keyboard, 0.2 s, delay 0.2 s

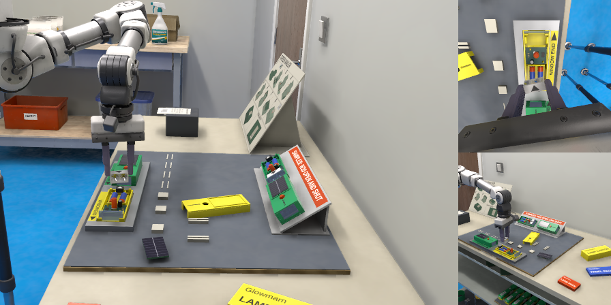R -227 420 1036, 0 100 1, -96 0 -28, 39. Base. Camera 1346, 2 33 94, 100 -5 0

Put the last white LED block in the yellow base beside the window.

> f11 s25 e3 x4
